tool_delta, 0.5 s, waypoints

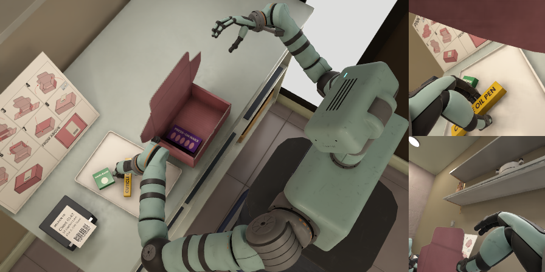R 83 1074 774, -62 38 -69, -68 -70 22, 60, tips 13 3 105, 18 76 106, 4 76 105. L -216 1324 434, 0 100 0, 100 0 3, 30, tips 13 -18 105, 18 -61 105, 3 -60 105. Base. Camera 2162, 2 92 39, 100 -2 0

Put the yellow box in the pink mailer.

R500500500500500500499t500500500i500500500m500500500 L500500500500500500474t499494500i500510500m500509500 B500500500
